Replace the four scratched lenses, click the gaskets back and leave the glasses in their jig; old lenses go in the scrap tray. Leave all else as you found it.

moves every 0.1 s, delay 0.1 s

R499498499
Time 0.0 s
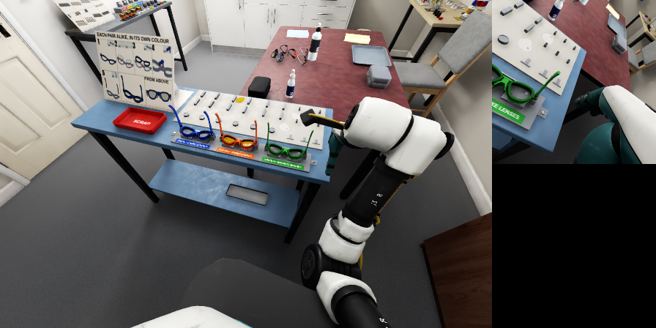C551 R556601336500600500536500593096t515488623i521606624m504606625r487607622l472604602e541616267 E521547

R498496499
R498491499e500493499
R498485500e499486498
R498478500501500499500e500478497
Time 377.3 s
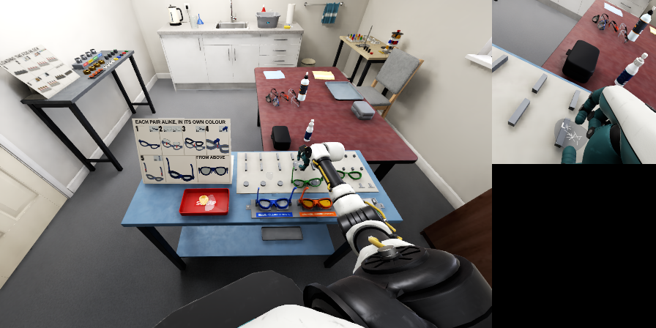C547 R565667404474597502501499600019t517522607i517569608m506545564r490542558l478541552e573614298 E477547

R517498495500503500500 B495498516
R515498494500503500500 B496498516
R515498494500503500500 B496499515
R513498495500503500500 B496499514
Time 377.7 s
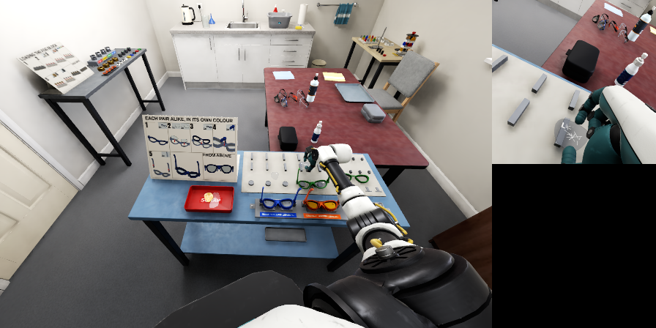C547 R571667402474597503505499600019t517522607i517569608m506545564r490542558l478541552e577613296 E477547

R512498494500503500500 B496499513
R511497494500503499500 B497499511
R510499495 B497499510
R509499496500502500500 B497499509
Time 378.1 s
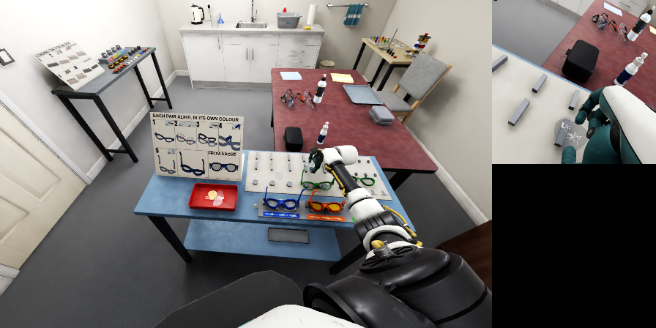C547 R577667400475597504510499600019t517522607i517569608m506545564r490542558l478541552e581612294 E477547

R508498496 B498499508
R506498496500501500500 B498499507
R504498497500501500500 B498499506
R503498497 B499500504
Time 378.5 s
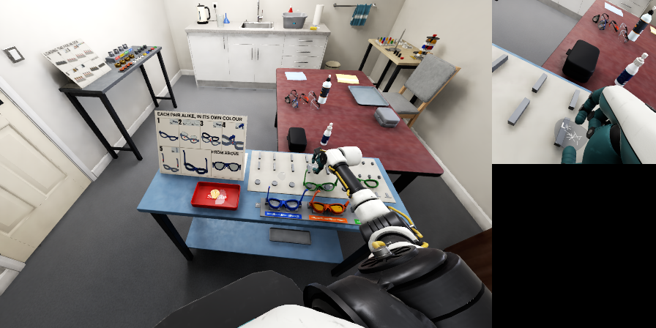C547 R580667399475597504511499599019t517522607i517569608m506545564r490542558l478541552e584611293 E477547

R502498498500501500500 B500500502
R501498499 B500500501
hold
hold
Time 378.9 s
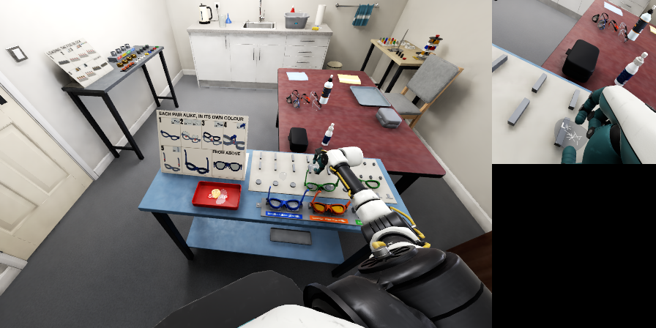C547 R581667399475597504512499599019t517522607i517569608m506545564r490542558l478541552e584610292 E477547

hold
R500492502500498500500
R501488507500495500500
R503487518500493500500t498503498
R502490526500491500500
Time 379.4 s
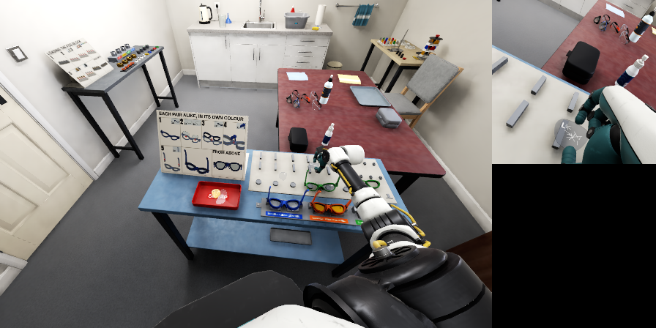C547 R581665400474597503509499600019t517522607i517569608m506545564r490542558l478541552e584609294 E477547

R495492526500490500500
R486494518500489499500
R474497503500488499500
R464498490501487500500
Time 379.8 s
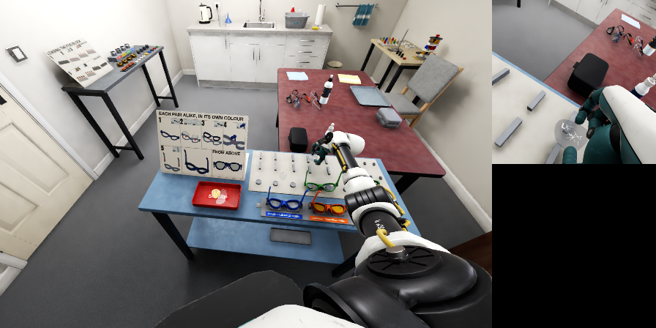C547 R580663409474596499496499600019t516523607i517569608m506545564r490542558l478541552e574603308 E477547

R455500480501486500500
R451500477501485500500
R448501477500484500500
R446502478500484500500
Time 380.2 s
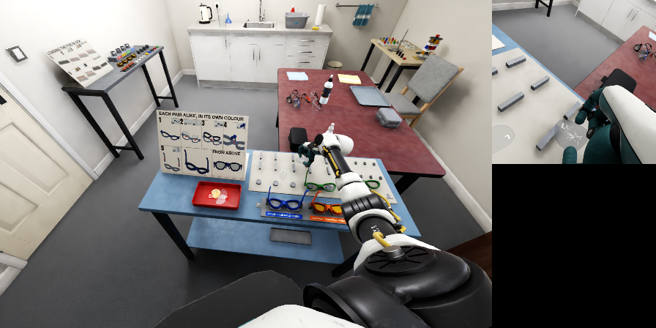C547 R564663404475597496477498597019t516523607i517569608m506545564r490542558l478541552e574609303 E477547

R447502478500484500500
R446502477499484501500
R447501477499484501500
R448501477500484500500
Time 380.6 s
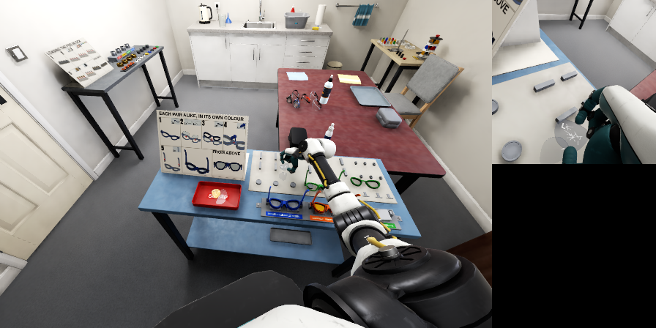C547 R543665395477597490456499590019t516523607i517569608m506545564r490542558l478541552e569615299 E477547

R447501477500484500500
R447502477500485500500
R446501477500484501500
R447501477500484500500
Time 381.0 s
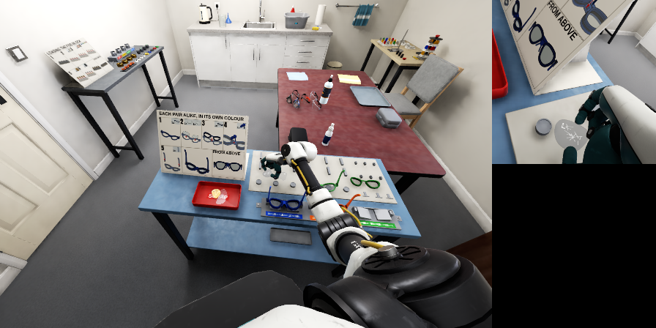C547 R525666387479597486439499580019t516523607i517569608m506545564r490542558l478541552e559621296 E477547

R448501478500484500500
R447501478500484500500
R448502478500485500500
R447502477500485500500
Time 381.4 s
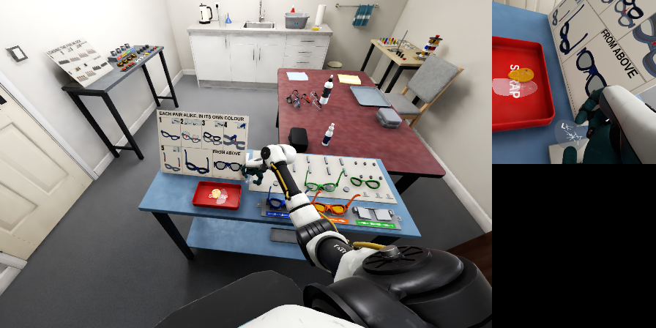C547 R501668377483597481422499562019t516523607i517569608m506545564r490542558l478541552e545624295 E477547

R447502477500484500500
R447501477500484500500
R450500478500485500500
R453501479500486500500
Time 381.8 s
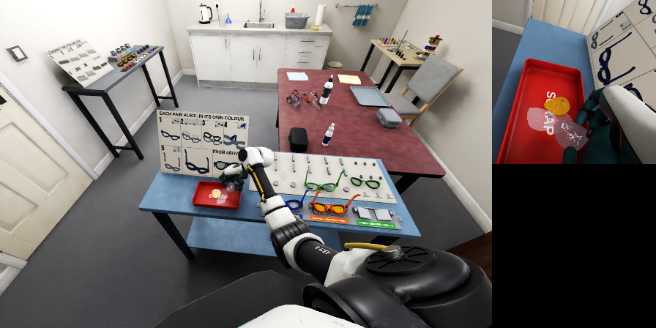C547 R483669369487597478411499546019t516523607i517569608m506545564r490542558l478541552e528624294 E477547

R462500483500489500500
R474500488500492500500t500503498
R486499493
hold
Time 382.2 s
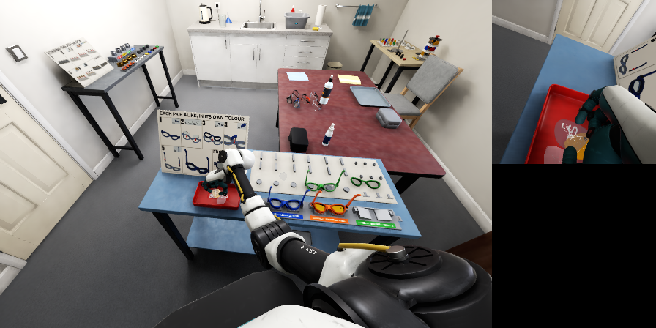C547 R466670361492597476404499529019t516523607i517569608m506545564r490542558l478541552e517622293 E477547

hold
hold
R503507499
R505516500
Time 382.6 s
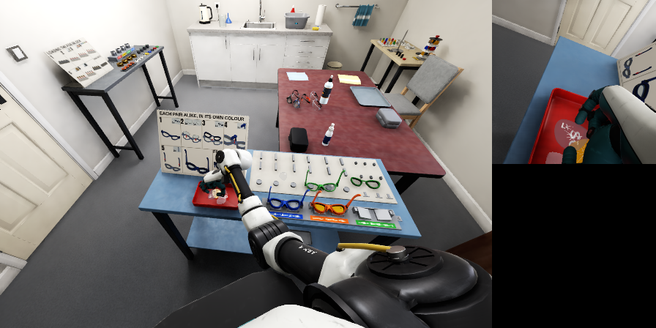C547 R464670361492597476404499528019t516523607i517569608m506545564r490542558l478541552e516621293 E477547

R504519499
R501515499501501501500
R500509499
hold
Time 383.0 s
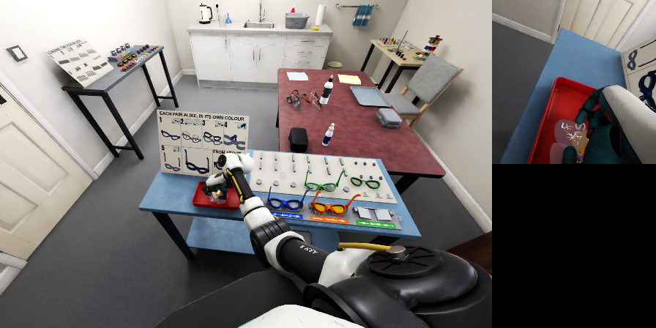C547 R466677361491597476404498528019t516523607i517569608m506545564r490542558l478541552e517622293 E477547

R500499499500500500500
hold
hold
R499499499
R499501499
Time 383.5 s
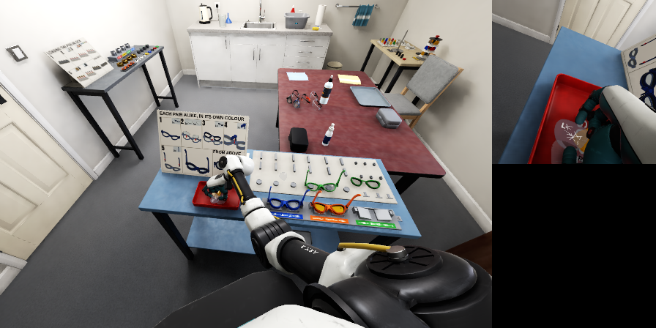C547 R466678361491597476404498528019t516523607i517569608m506545564r490542558l478541552e517622293 E477547

R499502499
R500503499
R500498499
hold
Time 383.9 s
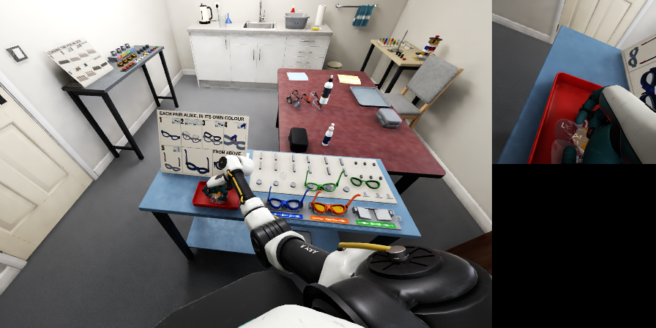C547 R466679361491597476404498528019t517523606i517569608m506545564r490542558l478541552e517622294 E477547

hold
hold
hold
hold
hold
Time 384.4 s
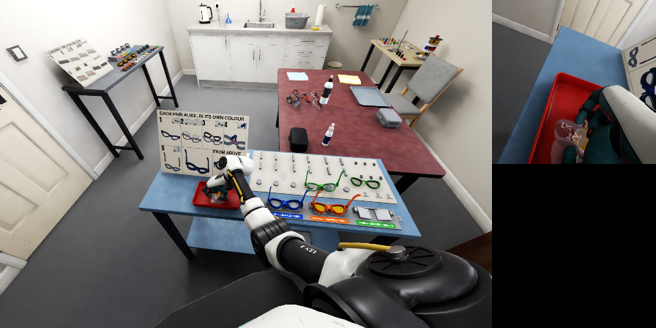C547 R466679361491597476404498528019t517523607i517569608m506545564r490542558l478541552e517622293 E477547

Rt500502499i501496499
Rt500501500i500499500
Rt500498500i500502500
Rt499495500i499504499
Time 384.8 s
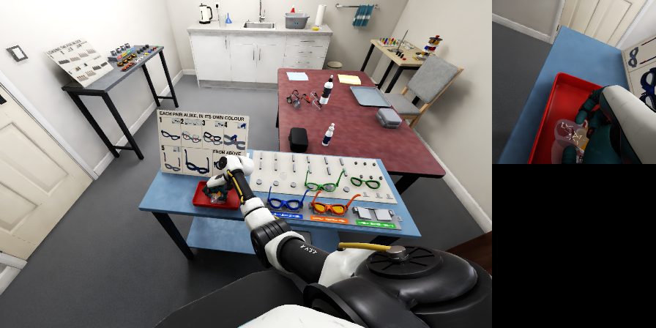C547 R466678361491597476404498528019t517523607i517569608m506545564r490542558l478541552e517622294 E477547

Rt499494500i499507500m500500502r500500501l500500501
Rt499497500i499505500m500499505r500500503l500500503
Rt499499500m500499507r500500504l500499503
Rt500499500m500500506r500500504l500500503
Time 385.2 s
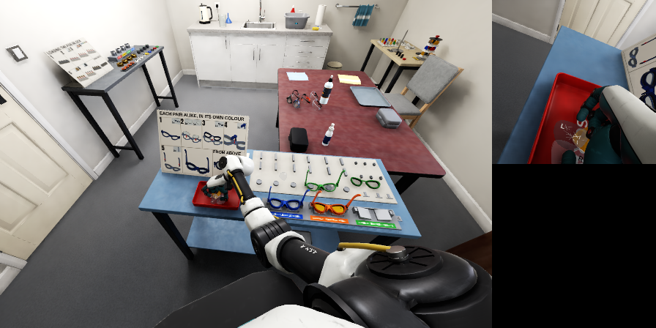C547 R466678361491597476404498528027t516518607i516575608m506544566r490542559l478541554e517622294 E477547

Rm500500505r500500502l500500502
Rt501500500r500500502l500500502
Rr500500502
hold
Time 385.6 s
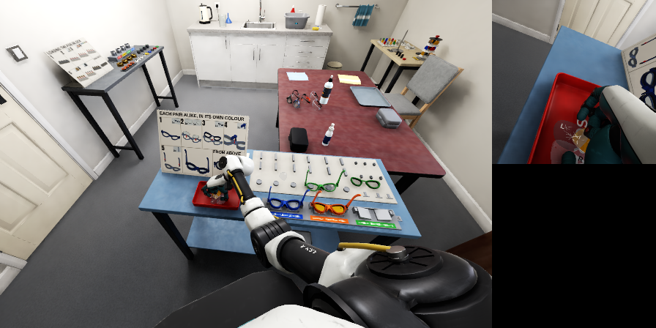C547 R466678361491597476404498528028t516517607i516576608m506544574r490542563l478540557e517622294 E477547

Rr500499501l501500501
R499498498r500499501
R499493498
R499486498r500499501l500499501
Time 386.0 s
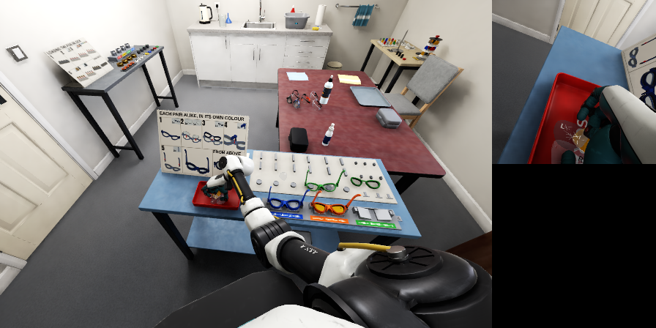C547 R466678361491597476404498528027t517517607i516576608m506544574r490541565l479540558e517622293 E477547

R499481498500500499500
R499479498
R499473499r500500501
R500466501
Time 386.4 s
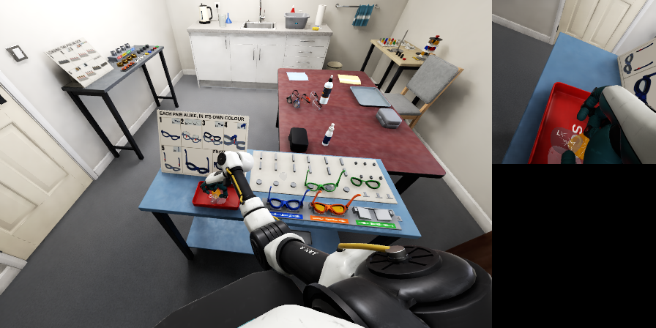C547 R466671361492597476404499528027t517517607i516576608m506544574r490540566l478539559e517622293 E477547

R501460503
R502459504
R501465503
R500473502
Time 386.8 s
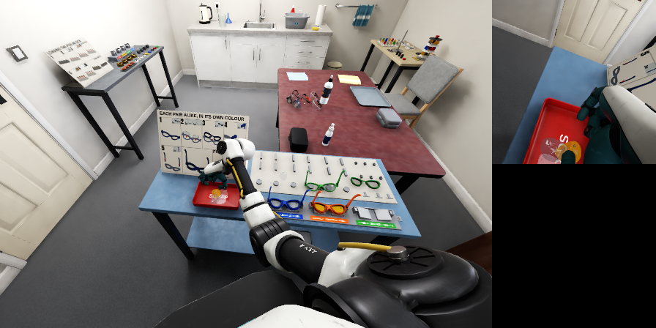C547 R466656362491597476404499528027t517517607i516576608m506544574r490540566l478539559e517621294 E477547

R500484500
hold
hold
hold
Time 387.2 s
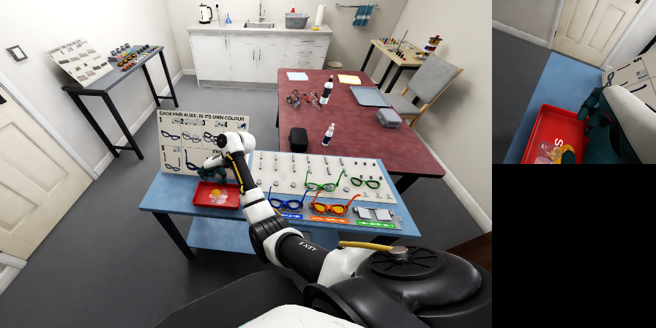C547 R467651363492597476404499528027t517517607i516576608m506544574r490540566l478539559e516620296 E477547

hold
Rt501497506i500505508m500500508
Rt503488515i502516516m499508529
Rt500478516i505524515m499535546
Rt498476510i505522507m500557541
Rt497482502i504509501m501552521
